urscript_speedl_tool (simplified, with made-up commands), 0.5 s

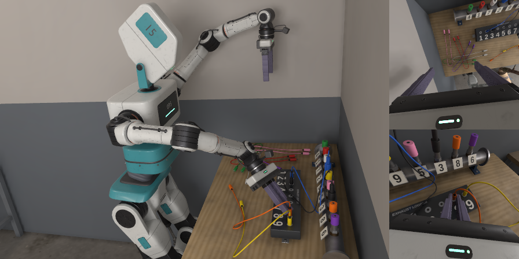R 245 795 1073, 48 70 -53, -74 0 -68, 12. L 291 442 1616, 0 100 0, -31 0 -95, 128. Base. Camera 1659, -4 39 92, 99 11 0

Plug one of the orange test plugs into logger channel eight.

right: speedl(in_tool([-0.013, -0.001, 0.013, 0.00, 0.00, 0.00]), a=5)
right: rq_move(255)
left: speedl(in_tool([0.000, 0.000, 0.000, 0.00, 0.00, 0.00]), a=5)
left: rq_move(0)
set_base([0.000, 0.000, 0.000])
